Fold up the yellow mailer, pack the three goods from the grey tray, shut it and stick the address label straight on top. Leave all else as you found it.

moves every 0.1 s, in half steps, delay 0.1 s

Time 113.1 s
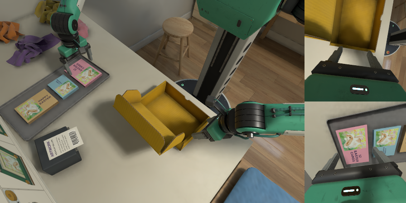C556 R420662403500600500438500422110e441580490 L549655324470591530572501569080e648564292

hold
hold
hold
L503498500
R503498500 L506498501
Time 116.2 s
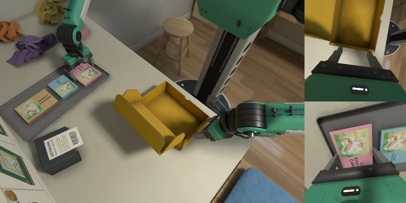C556 R420674404500600500437501422102e441586488 L550655324470591530572501569080e648564292

R500466500
R502480499
hold
hold
hold
R517448500e497474502
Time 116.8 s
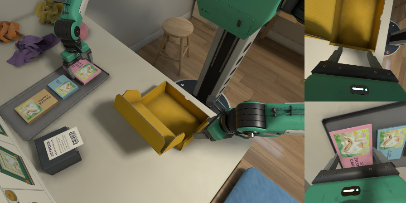C556 R420669404500600500437500422102e441584489 L550655324470591530572501569080e648564292

R539404497500502500500e496458512
R576416490500504500500e497468507
R612460485500506500500
R624480481500506500500
R628486481500506500500
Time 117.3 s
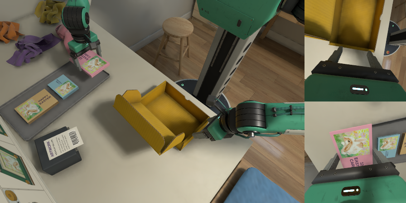C556 R436654401500600500435500424102e441577492 L550655324470591530572501569080e648564292

R628488483502506499500e497504461
R629488482500506497500e497504451
R628486483499508498500e498504442
R627488482500508500500e498508435
R624488474502506499500e503512414
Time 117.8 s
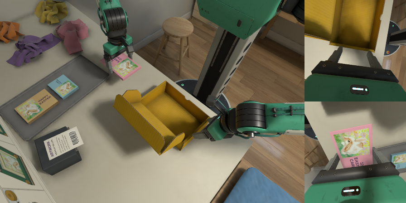C556 R471651396500600500430500429102e440578482 L550655324470591530572501569080e648564292

R620490462500504497500e511514397
R603494437499502498500e519514384
R589496415500502500500e530514369
R577498401e540514369
R572498393e547512376
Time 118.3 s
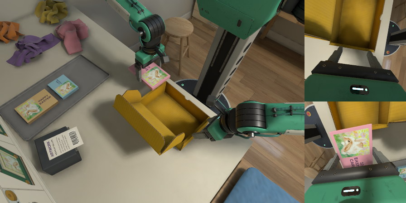C556 R503649378500600501427500432102e446582445 L550655324470591530572501569080e648564292

R567498394e553510387
R565500395497500500500e562510390
R560512404e562516407
R550530421e557524428
R528556456e538534461
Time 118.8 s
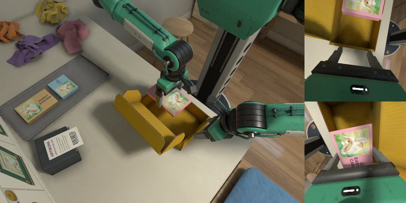C556 R520651351500600501427501432102e460585421 L550655324470591530572501569080e648564292

R507576485e522544487
R497580502e513546501
R496572505e509542506
R498554504e510530500
R500532503
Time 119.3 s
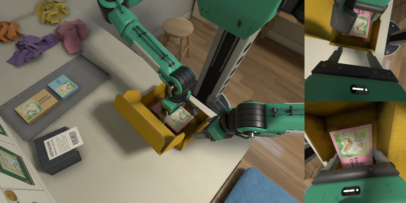C556 R524672345500600500427500432102e467597416 L550655324470591530572501569080e648564292

R500514503
hold
hold
hold
hold
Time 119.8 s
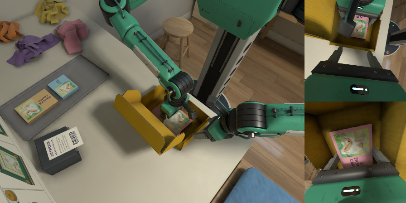C556 R523675345500600500427500432102e467598416 L550655324470591530572501569080e648564292

hold
hold
R498496504
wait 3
R501498502500500500510
hold
